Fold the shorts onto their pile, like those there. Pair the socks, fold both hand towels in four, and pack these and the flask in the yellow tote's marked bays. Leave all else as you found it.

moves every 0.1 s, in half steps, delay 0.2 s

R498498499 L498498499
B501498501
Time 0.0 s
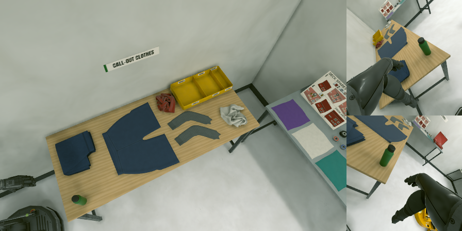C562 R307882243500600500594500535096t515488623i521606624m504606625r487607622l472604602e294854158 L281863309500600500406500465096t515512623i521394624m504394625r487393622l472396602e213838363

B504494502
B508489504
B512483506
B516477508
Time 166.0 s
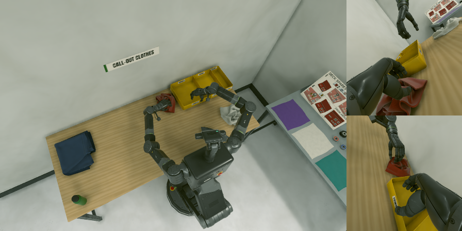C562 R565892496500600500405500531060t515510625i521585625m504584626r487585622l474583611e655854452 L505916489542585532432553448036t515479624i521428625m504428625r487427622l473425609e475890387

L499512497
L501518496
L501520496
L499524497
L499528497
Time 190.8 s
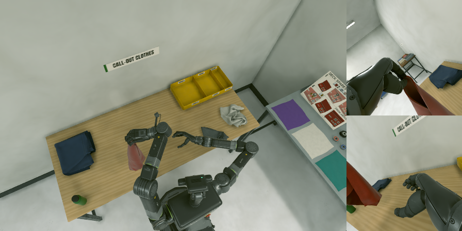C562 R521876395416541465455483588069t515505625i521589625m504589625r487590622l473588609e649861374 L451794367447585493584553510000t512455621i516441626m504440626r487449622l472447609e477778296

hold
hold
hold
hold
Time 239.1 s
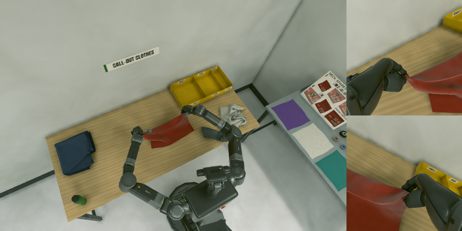C562 R536899463477597488454501589000t520549621i522560626m505552623r487550622l473552610e624871406 L453899420523597511546499411000t514447619i522442626m504451622r487451622l473449609e446838314

R487520523 L489518524
R491514518 L492512516
L496506507
hold
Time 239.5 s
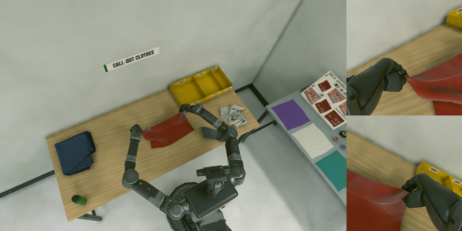C562 R533903468477597488454501589000t520549621i522560626m505552623r487550622l473552610e619872406 L450903425523597512546500411000t514447619i522442626m504451622r487451622l473449609e448842319

hold
R501498498
hold
hold
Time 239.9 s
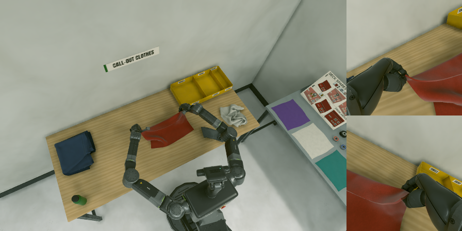C562 R533903468477597488454500589000t520549621i522560626m505552623r487550622l473552610e619872406 L450903425523597512546500411000t514447619i522442626m504451622r487451622l473449609e448843320

hold
hold
R499498502502500501500 L498498503502500501500
R497502505503500502500 L492502512
R493506510503500502500 L487506520503500502500
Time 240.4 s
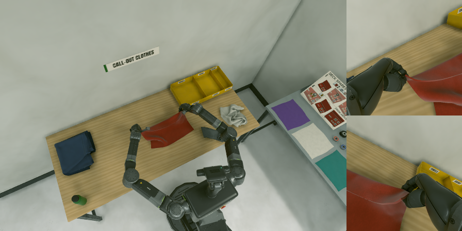C562 R533903468477597488454500589000t520549621i522560626m505552623r487550622l473552610e618872406 L450903425523597512546500411000t514447619i522442626m504451622r487451622l473449609e448843320

R492508516505500503500 L482508527505500503500e516514523
R491508518505500503500 L480510527507500504500e517516525
R491510518506500502500 L480510527505500503500
R491510518506500502500 L480508527505500503500
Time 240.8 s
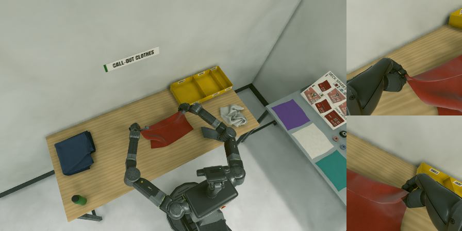C562 R531906472475596491454496589000t520549621i522560626m505552623r487550622l473552610e616873406 L446906431521597515546504411000t514447619i522442626m504451622r487451622l473449609e451846324

R492508516505500503500 L481510526505500503500
R494506513505500503500 L484506521506500502500
R496502507 L490504515
R499500502 L496500507503498502500
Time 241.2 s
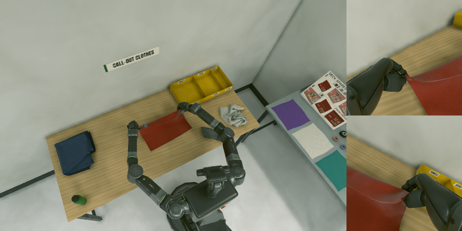C562 R529908475474596494454493589000t520549621i522560626m505552623r487550622l473552610e613874406 L442908437520596518545507411000t514447619i522442626m504451622r487451622l473449609e455851329

R498498499502500501500
R501496498
hold
hold
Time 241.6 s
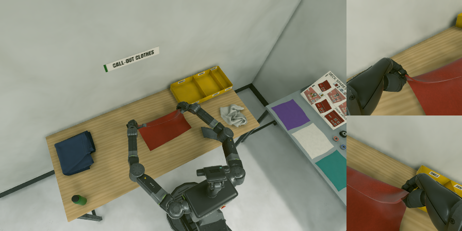C562 R528908476473596495454491588000t520549621i522560626m505552623r487550622l473552610e612874406 L441908439519596520546509412000t514447619i522442626m504451622r487451622l473449609e456852330

hold
hold
L502496497
hold
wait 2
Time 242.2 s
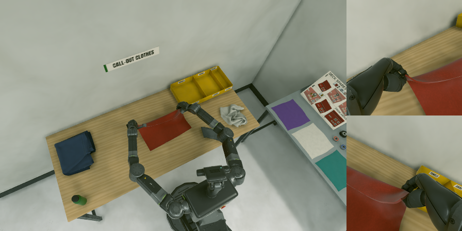C562 R528908476473596496454491588000t520549621i522560626m505552623r487550622l473552610e613874406 L441908438519596520546509412000t514447619i522442626m504451622r487451622l473449609e456852330

hold
B503502500
B513508500
B526516500
B537523500
L488508504 B543527500
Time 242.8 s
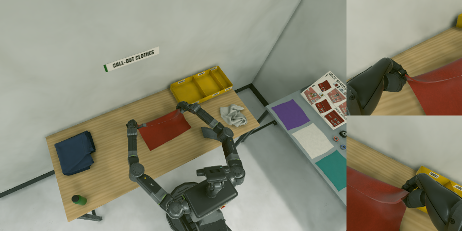C562 R525907479472596496454491588000t520549621i522560626m505552623r487550622l473552610e607874409 L437907441518596520546510412000t514447619i522442626m504451622r487451622l473449609e450852334

B545527500
B539524500
B530518500
B517511500
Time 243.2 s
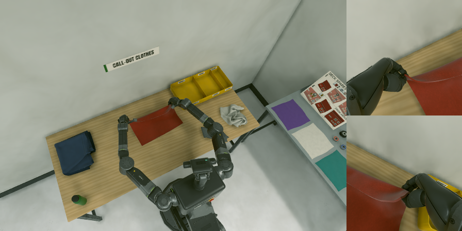C562 R505909490473596495454492588000t520549621i522560626m505552623r487550622l473552610e588874420 L418909453519596519546508412000t514447619i522442626m504451622r487451622l473449609e432852345

hold
hold
hold
hold
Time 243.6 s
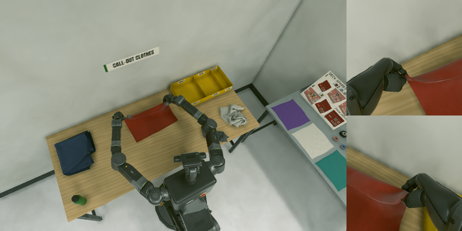C562 R500908493473596496454491588000t520549621i522560626m505552623r487550622l473552610e585874423 L412907455519596520546509412000t514447619i522442626m504451622r487451622l473449609e427851347

hold
hold
hold
hold
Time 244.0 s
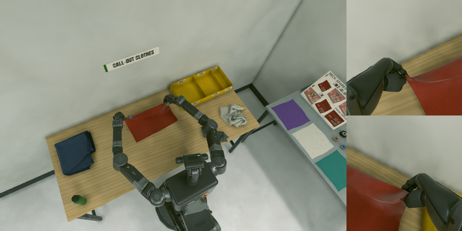C562 R500909494473596495454491588000t520549621i522560626m505552623r487550622l473552610e584874423 L412909456519596519546509412000t514447619i522442626m504451622r487451622l473449609e427852347

hold
hold
hold
hold
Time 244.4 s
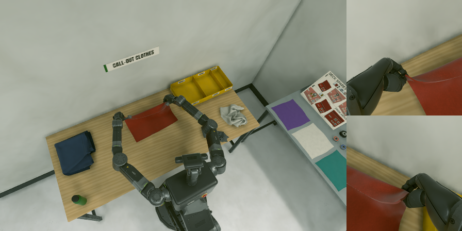C562 R500908493473596496454491588000t520549621i522560626m505552623r487550622l473552610e584874423 L413908456519596520546509412000t514447619i522442626m504451622r487451622l473449609e427852347

hold
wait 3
L502496497
R504498493 L507494490
R511498488502500501500 L512490482502500501500
